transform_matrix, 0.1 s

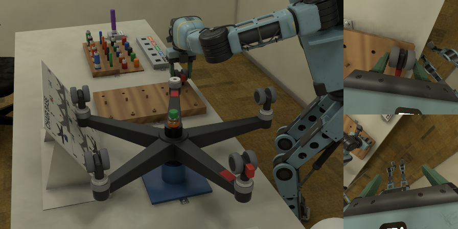R 402 -159 454, 0 0 -100, 0 -100 0, 110. L 534 99 35, -1 0 -100, -85 -52 0, 61. Base. Camera 168 1633 803, 22 -83 -52, -97 -25 0
right matrix: 1.000 0.000 0.001 0.402 0.000 -1.000 -0.001 -0.159 0.001 0.001 -1.000 0.454; gripper: 0.110
left matrix: 0.520 -0.854 -0.007 0.534 -0.854 -0.520 0.002 0.099 -0.006 0.005 -1.000 0.035; gripper: 0.061
base: 0.000 0.000 0.000

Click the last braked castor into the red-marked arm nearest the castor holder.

right matrix: 1.000 0.000 0.001 0.402 0.000 -1.000 0.000 -0.159 0.001 0.000 -1.000 0.455
left gripper: 0.038
